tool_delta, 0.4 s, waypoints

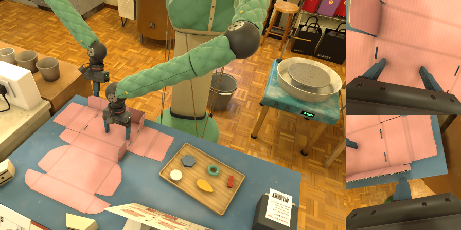R -328 839 961, -8 93 -37, -93 6 35, 0. L -197 872 745, -6 99 -15, -93 0 37, 90. Camera 888, 4 71 71, 100 -5 0

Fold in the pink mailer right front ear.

R506500531501513500500 L496502515500500500501
